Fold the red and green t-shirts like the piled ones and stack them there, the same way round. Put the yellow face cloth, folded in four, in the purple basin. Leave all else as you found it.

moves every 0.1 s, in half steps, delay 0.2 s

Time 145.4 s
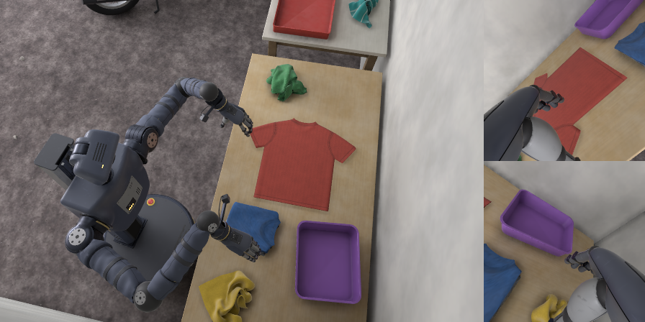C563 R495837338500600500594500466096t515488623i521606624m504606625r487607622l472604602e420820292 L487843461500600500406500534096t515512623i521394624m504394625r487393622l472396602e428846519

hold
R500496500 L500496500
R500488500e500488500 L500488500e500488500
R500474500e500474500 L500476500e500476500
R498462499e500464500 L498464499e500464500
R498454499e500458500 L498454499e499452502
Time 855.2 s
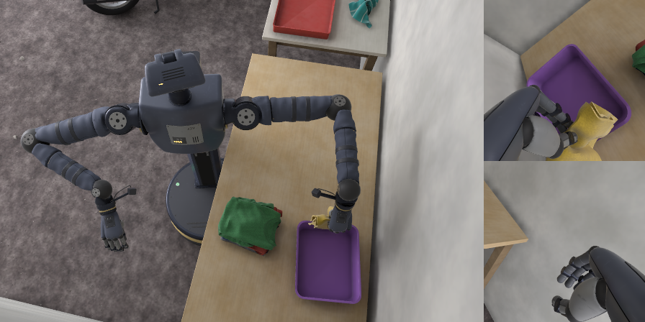C563 R383852345508595470526469408020t515529624i521565626m504565625r487565621l473566609e306799425 L577846360503595531511469594004t517467625i521448626m505449627r487452622l472451609e581786448

L498536476508500498500
L498546480508500498500
L497552482507500500500
L497556482505500499500
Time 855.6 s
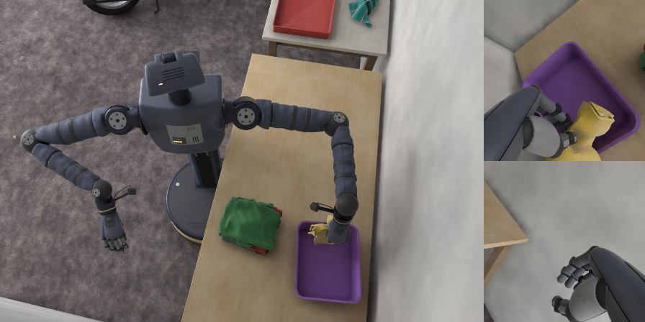C563 R383852345508595470526469408020t515529624i521565626m504565625r487565621l473566609e306799425 L577853353504593537511463592004t517467625i521448626m505449627r487452622l472451609e581797438

L497554477503500499500
L496548475
L497540470
L497536466
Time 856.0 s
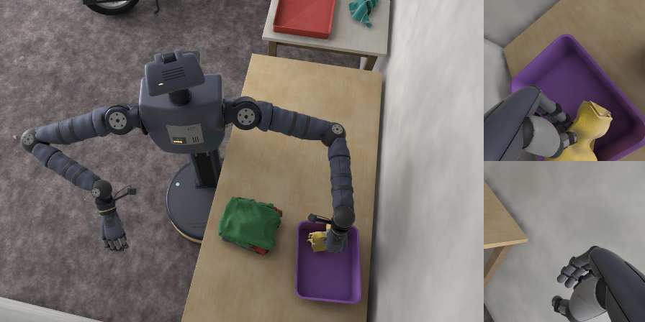C563 R383852345508595470526469408020t515529624i521565626m504565625r487565621l473566609e306799425 L576863350505592540511460591004t517467625i521448626m505449627r487453621l472451609e578805431

L496528460
L494522455498500499500
L496514456496500500500
L496510460
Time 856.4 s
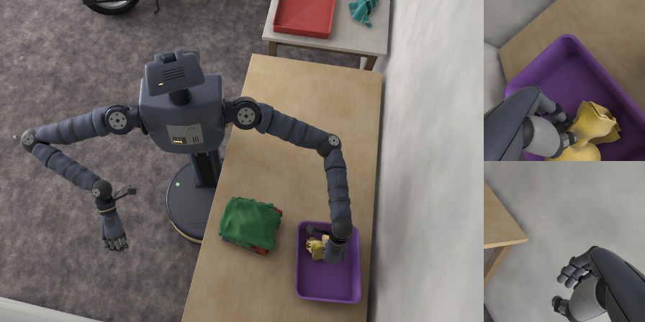C563 R383852345508595470526469408020t515529624i521565626m504565625r487565621l473566609e306799425 L575871342504592540511460591004t517467625i521448626m505449627r487453621l472451609e575812423

L497506470496500500500
L497502477
hold
L498500496
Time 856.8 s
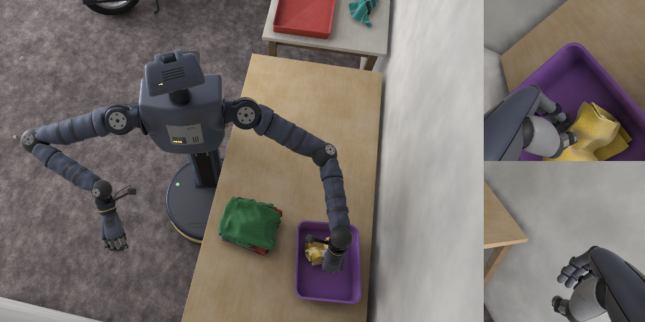C563 R383852344508595470526469408020t515529624i521565626m504565625r487565621l473566609e306799425 L574874333504593537511463592004t517467625i521448626m505449627r487453621l472451609e571816416

hold
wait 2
L499502497
L500504493
L500508488
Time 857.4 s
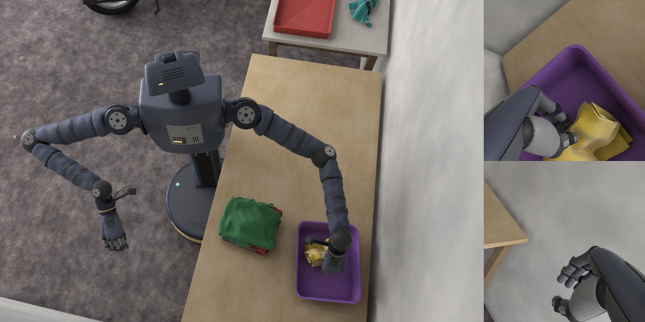C563 R383852345508595470526469408020t515529624i521565626m504565625r487565621l473566609e306799425 L574874332505593537511463592004t517467625i521448626m505449627r487453621l472451609e570816415

L499512486
L498516483
L498518483497500501500
L498518483
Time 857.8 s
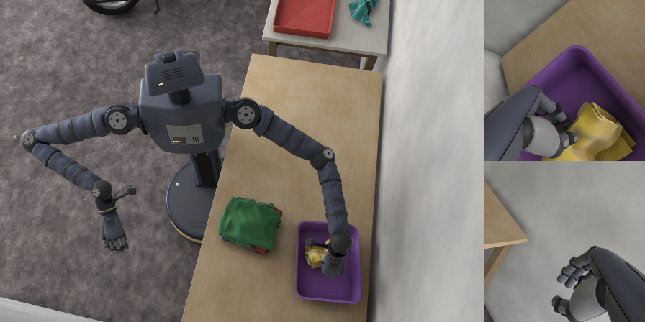C563 R383852345508595470526469408020t515529624i521565626m504565625r487565621l473566609e306799425 L574876330504593537511463592004t517467625i521448626m505449627r487453621l472451609e569817412

L497520485497500501500
L497520485
L497520485496500500500
L499520486
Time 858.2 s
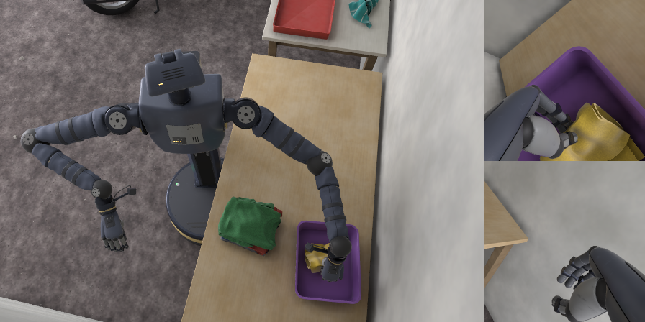C563 R383852345508595470526469408020t515529624i521565626m504565625r487565621l473566609e306799425 L573880326504593535511464593004t517467625i521448626m505449627r487453621l472451609e566819409

L500522488496500500500
L499524490496500500500
L499524490493500500500
L498522492493500500500
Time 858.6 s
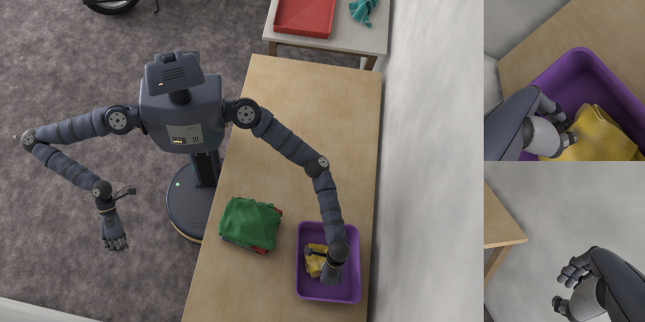C563 R383852345508595470526469408020t515529624i521565626m504565625r487565621l473566609e306799425 L573884323504594533511466594003t517467625i521448626m505449627r487453621l472451609e564821407

L500518493
L499514495496500500500
L499510497
hold
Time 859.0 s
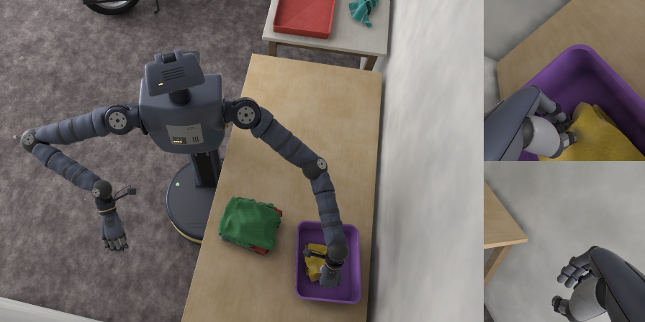C563 R383852345508595470526469408020t515529624i521565626m504565625r487565621l473566609e306799425 L573889321503596529511471595003t517467625i521448626m505449627r487452621l472451609e562824406

hold
L500500500
hold
Lt502463483i497522490
L500500500499500502500t501473489i499513494m499506495r500494501l499495501
L500502500497500501500t498494497i499495499m498491498r499486501l498487501
Lt497509500i499487499m499485499r500478500l499480501
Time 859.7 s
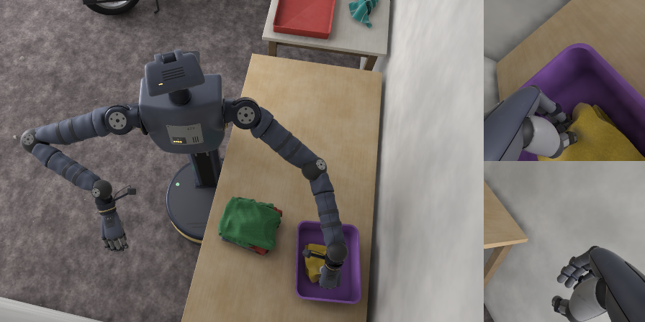C563 R383852345508595470526469408020t515529624i521565626m504565625r487565621l473566609e306799425 L573891320503596528511472595004t518467625i522448626m505449627r487452621l472451609e562824406

L499500502497500501500t497513500i499483500m500483499l501481499
L500500500496500500500t497514500i499483499m500485499r501489499
L502502501496500500500t499507500i499491500m500492499l502494499
L501502503495498501500t500501500i500498500m500499500
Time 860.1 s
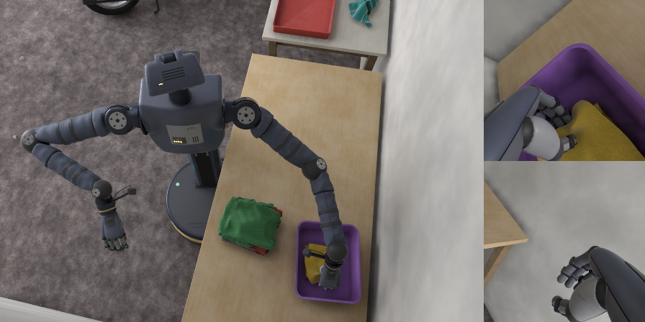C563 R383852345508595470526469408020t515529624i521565626m504565625r487565621l473566609e306799425 L573891320503596526512473596017t516470624i521439625m504437626r487436622l470435611e562825407

Lm500502500r500499500
L499502502497500501500
L500500500496500500500t500499500
hold
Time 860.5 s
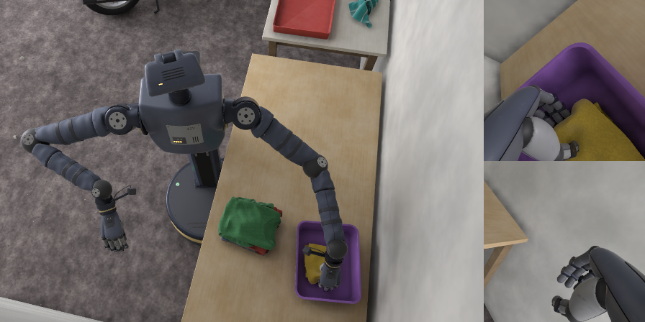C563 R383852345508595470526469408020t515529624i521565626m504565625r487565621l473566609e306799425 L573891320502597523511477597037t515479625i521428626m504427625r487429621l473426610e563825409

L501500503497500501500
hold
L500500500
hold
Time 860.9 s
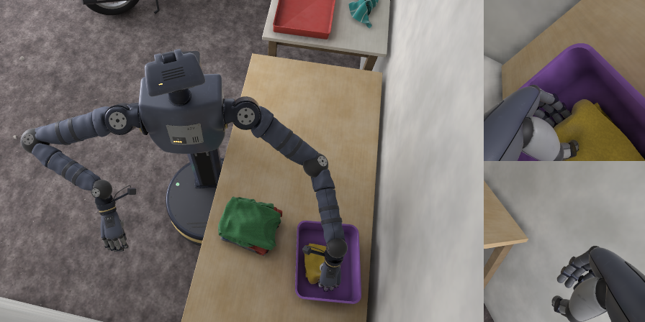C563 R383852345508595470526469408020t515529624i521565626m504565625r487565621l473566609e306799425 L573891320502598521511479597035t515478625i521428626m504428625r487428621l473426610e564825411

hold
L501494498
L499484497
L499474497497500501500
L499466497496502500500
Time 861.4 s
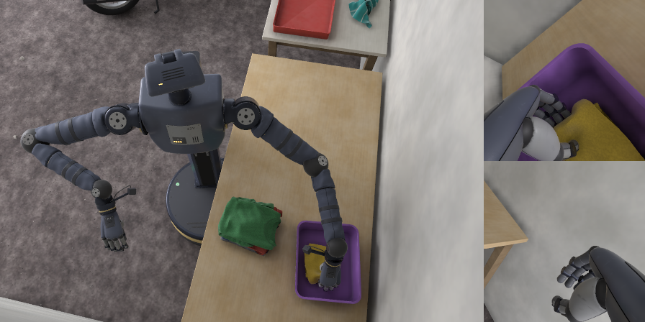C563 R383852345508595470526469408020t515529624i521565626m504565625r487565621l473566609e306799425 L573891320502598520511480597035t515478625i521428626m504428625r487428621l473426610e564825411

L500460500496502500500
L500454500496500500500e518476513
L500450504495500501500
L498448508492500502500
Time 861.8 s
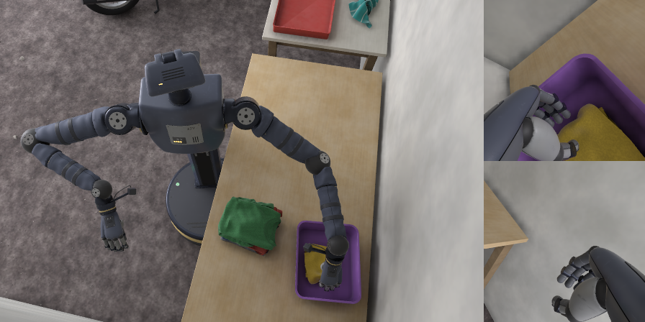C563 R383852345508595470526469408020t515529624i521565626m504565625r487565621l473566609e306799425 L572885320502598518512482598035t515478625i521428626m504428625r487428621l473426610e566823412

L498450511492500502500
L499452513493500500500
L498456515493500500500
L497460517492500502500
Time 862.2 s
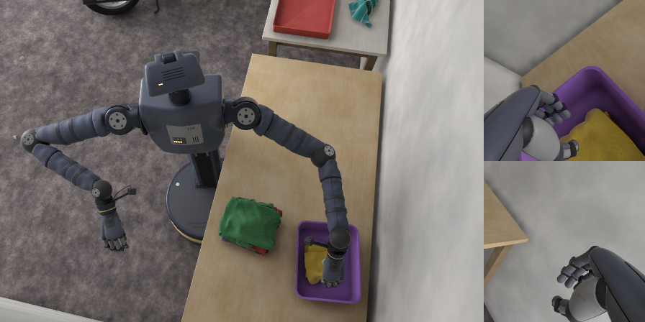C563 R383852345508595470526469408020t515529624i521565626m504565625r487565621l473566609e306799425 L572873321502599512512488599035t515478625i521428626m504428625r487428621l473426610e571818417

L498462520492498502500
L495466525490496501500
L493466528490494501500
L491468534490494501500
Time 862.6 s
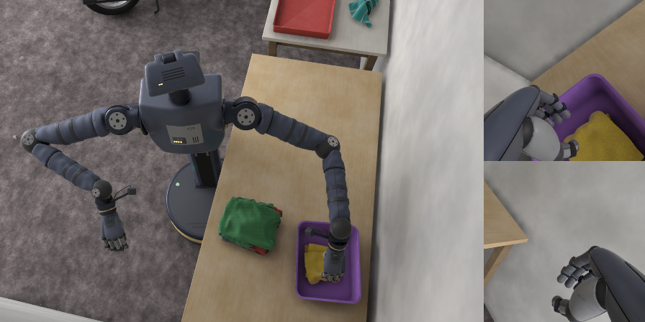C563 R383852345508595470526469408020t515529624i521565626m504565625r487565621l473566609e306799425 L572864324501600506511494599035t515478625i521428626m504428625r487428621l473426610e575813424

L488472540489492503500
L485474542487490502500
L485478542490490501500
L487484539493490500500
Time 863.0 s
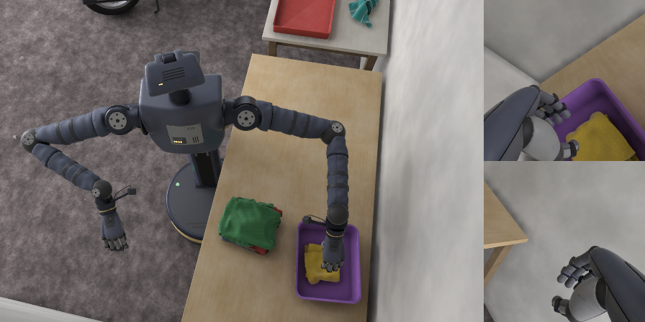C563 R383852345508595470526469408020t515529624i521565626m504565625r487565621l473566609e306799425 L570858330501600499507501600035t515478625i521428626m504428625r487428621l473426610e579805435

L489488531493492500500
L492492521495494501500
L496498511
hold
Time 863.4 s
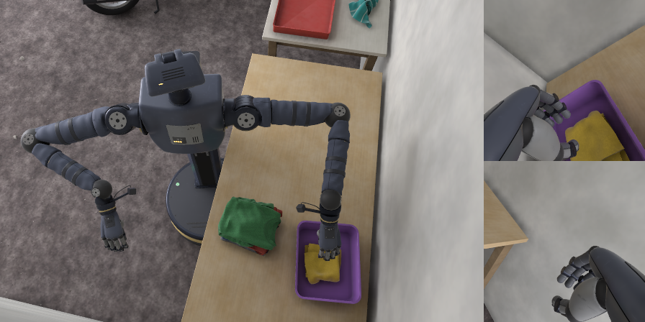C563 R383852345508595470526469408020t515529624i521565626m504565625r487565621l473566609e306799425 L567853339501600491499509600035t515478625i521428626m504428625r487428621l473426610e581791445

hold
hold
Rt500495500i500504500m500504500r500505500l500505500 L501494505t500503500i500497500m500496500r500496500l500496500
Rt500487500i500513500m500512500r500511500l500512500 L502486513t500512500i500488500m500488500r500488500l500490500
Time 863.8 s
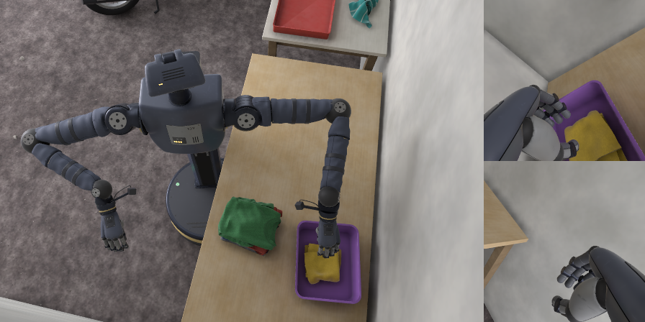C563 R383852345508595470526469408020t515529624i521565626m504565625r487565621l473566609e306799425 L566853340500599490498510599035t515478625i521428626m504428625r487428621l473426610e581789446

Rt500481500i500519500m500518500r500518501l499519500 L503480523498498499500t500515500i500485500m500485500r500486500l500487500
Rm500515500r500516500l500515500 L503474530r500488500
Rt500491500 L504470537500498500500r500494500
L504468540500496500500l500497499
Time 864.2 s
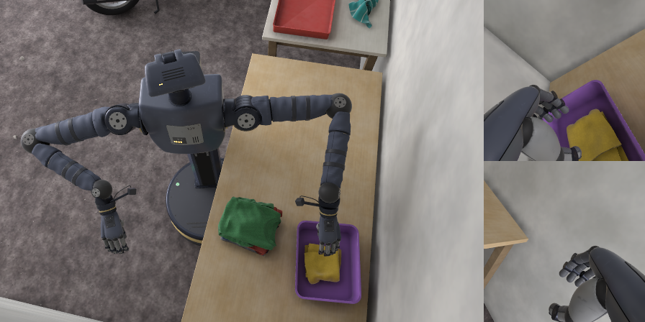C563 R383852345508595470526469408049t515515624i521579626m504579626r487579622l472582609e306799425 L567850344501599489497511599059t515490625i521416626m504416625r487416621l472414610e581784448

L503468541497496501500
L502470543497496501500
L504472544
L504474544498496499500
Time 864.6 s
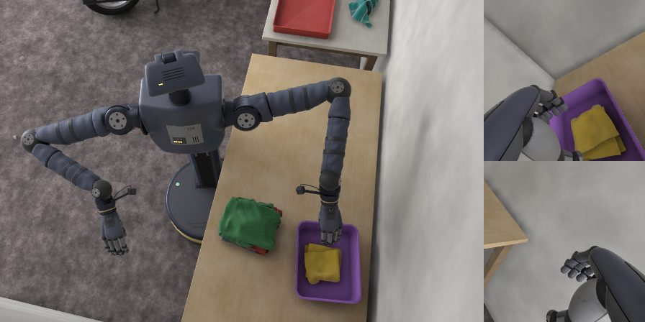C563 R383852345508595470526469408060t515509624i521584626m504584625r487585621l472587609e306799425 L568843352501599487495513599065t515493625i521413626m504413625r487412621l472410609e578770455

L503476546
L502478548499496502500
L505478547499496502500
L502480548498496499500
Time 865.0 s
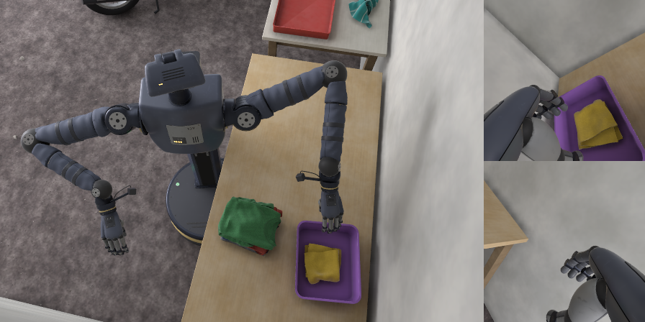C563 R383852345508595470526469408060t515509624i521584626m504584625r487585621l472587609e306799425 L569838362502599486492514599065t515493625i521413626m504413625r487412621l472410609e573759463

L502482548
L503482550498496499500
L503482550e468482546
L501484549499496502500e474502556
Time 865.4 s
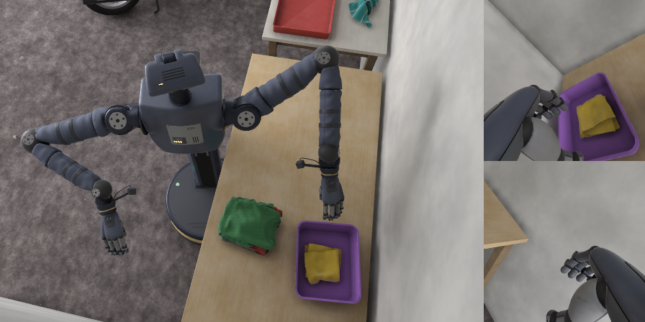C563 R383852345508595470526469408060t515509624i521584626m504584625r487585621l472587609e306799425 L570833373502599485489515598065t515493625i521413626m504413625r487412621l472410609e566749471

L500488547499496502500e476506553
L499492541
L499494530500498500500
L501496519
